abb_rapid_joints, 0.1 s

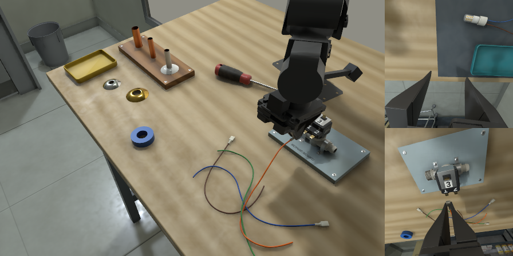R joints 43 3 112 57 96 33, 261 -104 922, 17 2 -98, -17 99 -1, 9. L joints 1 24 78 78 91 1, 397 296 958, 0 2 -100, 1 100 2, 75. Camera 603 220 1385, -27 -66 -70, -89 45 -9
T_ROB_R: MoveAbsJ [43.0,3.2,111.6,57.2,95.8,32.9], vmax, fine, tool0;
T_ROB_R: g_MoveTo 8.6;
T_ROB_L: MoveAbsJ [1.0,24.5,77.6,77.9,91.0,0.7], vmax, fine, tool0;
T_ROB_L: g_MoveTo 75.0;

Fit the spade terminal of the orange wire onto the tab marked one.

T_ROB_R: MoveAbsJ [43.3,3.0,111.8,57.2,95.7,33.4], vmax, fine, tool0;
T_ROB_R: g_MoveTo 0.0;
